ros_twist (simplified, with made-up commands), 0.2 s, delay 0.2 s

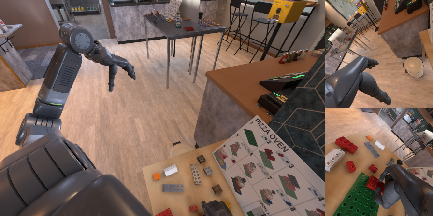R 256 -9 19, 2 2 -100, 49 87 3, 8, tips 17 31 104, 18 63 106, 6 45 65, -10 42 58, -21 41 53. L 335 509 391, 0 0 -100, -100 0 0, 96, tips 15 12 123, 21 -106 124, 4 -106 125, -13 -107 122, -28 -104 102. Base. Head 40 43. Camera 55 55 722, 55 47 -69, 65 -76 0

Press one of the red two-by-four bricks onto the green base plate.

right_twist: {linear: {x: 0.006, y: 0.011, z: 0.036}, angular: {x: -0.01, y: 0.00, z: 0.01}}
right_gripper: {position: 0.000}
right_thumb: {thumb_x: 0.000, thumb_y: 0.000, thumb_z: 0.000}
right_index: {index_x: 0.000, index_y: 0.000, index_z: 0.000}
right_middle: {middle_x: 0.000, middle_y: 0.000, middle_z: 0.000}
right_ring: {ring_x: 0.000, ring_y: 0.000, ring_z: 0.000}
right_little: {little_x: 0.000, little_y: 0.000, little_z: 0.000}
left_twist: {linear: {x: 0.002, y: 0.000, z: -0.001}, angular: {x: 0.00, y: 0.00, z: 0.00}}
left_gripper: {position: 0.096}
left_thumb: {thumb_x: 0.000, thumb_y: 0.000, thumb_z: 0.000}
left_index: {index_x: 0.000, index_y: 0.000, index_z: 0.000}
left_middle: {middle_x: 0.000, middle_y: 0.000, middle_z: 0.000}
left_ring: {ring_x: 0.000, ring_y: 0.000, ring_z: 0.000}
left_little: {little_x: 0.000, little_y: 0.000, little_z: 0.000}
cmd_vel: {linear: {x: 0.000, y: 0.000}, angular: {z: 0.00}}
head: {pan: 0.00, tilt: 0.00}
